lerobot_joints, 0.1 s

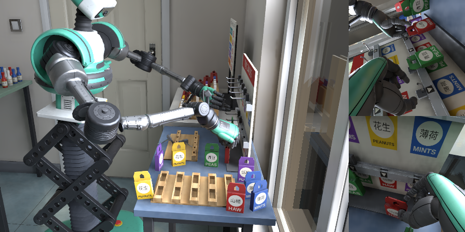R joints 55 41 -60 91 -134 46 -116, 604 -94 86, 4 50 -87, 99 -10 -1, 8, tips 15 30 125, 15 63 125, 6 44 74, -10 40 66, -22 39 60. L joints 54 56 -68 105 18 -10 -29, 607 126 153, 94 -1 -34, 0 100 -3, 18, tips 15 -23 124, 15 -70 126, 7 -44 74, -10 -40 66, -22 -39 59. Torso joints 255. Base. Camera 528 -1213 583, -11 94 -33, 99 11 0
{"right_j1.pos": 54.9, "right_j2.pos": 41.1, "right_j3.pos": -60.3, "right_j4.pos": 91.4, "right_j5.pos": -134.1, "right_j6.pos": 46.3, "right_j7.pos": -115.8, "right_grip.pos": 9, "right_thumb_x.pos": 14.8, "right_thumb_y.pos": 30.2, "right_thumb_z.pos": 124.7, "right_index_x.pos": 15.1, "right_index_y.pos": 63.3, "right_index_z.pos": 125.4, "right_middle_x.pos": 6.2, "right_middle_y.pos": 43.9, "right_middle_z.pos": 74.2, "right_ring_x.pos": -10.1, "right_ring_y.pos": 39.9, "right_ring_z.pos": 65.8, "right_little_x.pos": -21.7, "right_little_y.pos": 38.6, "right_little_z.pos": 59.9, "left_j1.pos": 53.9, "left_j2.pos": 56.0, "left_j3.pos": -68.2, "left_j4.pos": 105.0, "left_j5.pos": 18.2, "left_j6.pos": -9.7, "left_j7.pos": -28.5, "left_grip.pos": 19, "left_thumb_x.pos": 15.1, "left_thumb_y.pos": -23.5, "left_thumb_z.pos": 124.4, "left_index_x.pos": 15.2, "left_index_y.pos": -70.2, "left_index_z.pos": 125.7, "left_middle_x.pos": 6.7, "left_middle_y.pos": -43.6, "left_middle_z.pos": 74.5, "left_ring_x.pos": -9.9, "left_ring_y.pos": -40.3, "left_ring_z.pos": 65.7, "left_little_x.pos": -21.6, "left_little_y.pos": -39.0, "left_little_z.pos": 59.1, "t1.pos": 255.4, "forward.pos": 0.0, "left.pos": 0.0, "turn_left.pos": 0.0}

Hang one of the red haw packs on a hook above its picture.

{"right_j1.pos": 54.7, "right_j2.pos": 41.0, "right_j3.pos": -60.4, "right_j4.pos": 91.4, "right_j5.pos": -134.7, "right_j6.pos": 46.1, "right_j7.pos": -115.5, "right_grip.pos": 9, "right_thumb_x.pos": 14.8, "right_thumb_y.pos": 30.1, "right_thumb_z.pos": 124.7, "right_index_x.pos": 14.8, "right_index_y.pos": 63.1, "right_index_z.pos": 125.3, "right_middle_x.pos": 6.1, "right_middle_y.pos": 44.0, "right_middle_z.pos": 74.4, "right_ring_x.pos": -10.2, "right_ring_y.pos": 39.8, "right_ring_z.pos": 65.7, "right_little_x.pos": -21.5, "right_little_y.pos": 38.6, "right_little_z.pos": 60.0, "left_j1.pos": 53.9, "left_j2.pos": 56.0, "left_j3.pos": -68.2, "left_j4.pos": 105.1, "left_j5.pos": 18.2, "left_j6.pos": -9.7, "left_j7.pos": -28.5, "left_grip.pos": 19, "left_thumb_x.pos": 15.4, "left_thumb_y.pos": -23.1, "left_thumb_z.pos": 124.4, "left_index_x.pos": 15.2, "left_index_y.pos": -70.1, "left_index_z.pos": 125.7, "left_middle_x.pos": 6.6, "left_middle_y.pos": -43.7, "left_middle_z.pos": 74.7, "left_ring_x.pos": -9.9, "left_ring_y.pos": -40.3, "left_ring_z.pos": 65.8, "left_little_x.pos": -21.2, "left_little_y.pos": -39.0, "left_little_z.pos": 58.6, "t1.pos": 255.4, "forward.pos": 0.0, "left.pos": 0.1, "turn_left.pos": 0.0}
